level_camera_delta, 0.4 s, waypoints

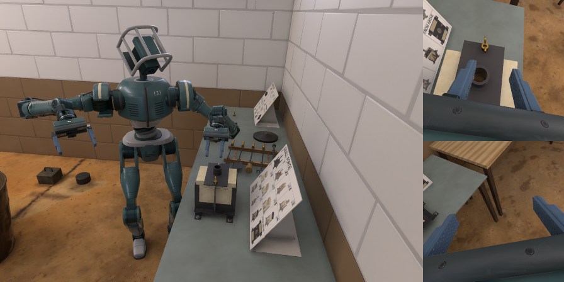R -496 477 902, 50 54 -68, -81 0 -59, 110. L 24 563 1022, -10 66 -75, -99 2 15, 50. Base. Camera 826, 1 44 90, 100 -2 0

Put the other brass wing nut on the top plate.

L625534584527503487500 B500500500
